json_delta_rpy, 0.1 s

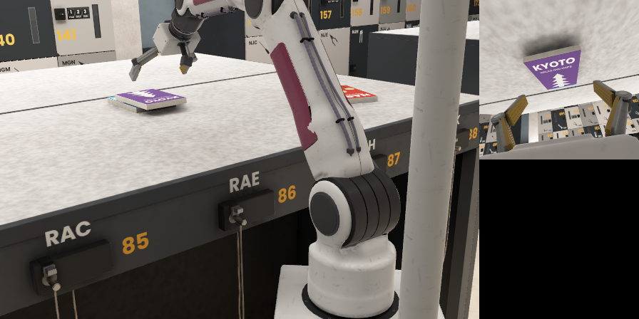R 512 -587 1180, 52 -51 -69, 70 71 0, 144. Camera 84 845 1411, 14 -94 -31, -99 -14 -3

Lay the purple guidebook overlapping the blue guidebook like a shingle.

{"arm": {"position": {"x": -2.3, "y": 1.9, "z": 2.7}}}
